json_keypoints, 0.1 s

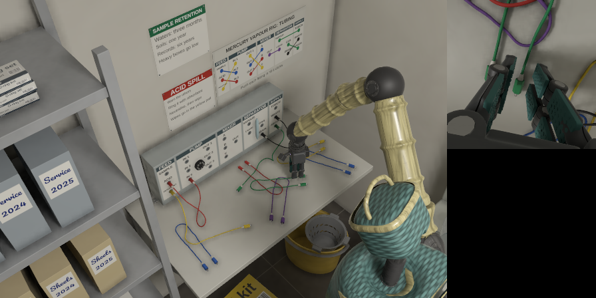R 678 -362 48, -2 -1 -100, 83 -56 -1, 26. Base. Camera -166 687 1539, 56 -44 -71, -67 -74 -7
{"arm": {"points": [680.3, -359.8, 168.0, 658.9, -348.7, 48.2, 696.6, -374.3, 47.8]}, "base": [0.0, 0.0, 0.000]}

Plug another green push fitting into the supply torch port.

{"arm": {"points": [680.3, -359.4, 163.1, 659.3, -348.8, 43.2, 697.1, -374.2, 43.0]}, "base": [0.1, 0.0, 0.000]}
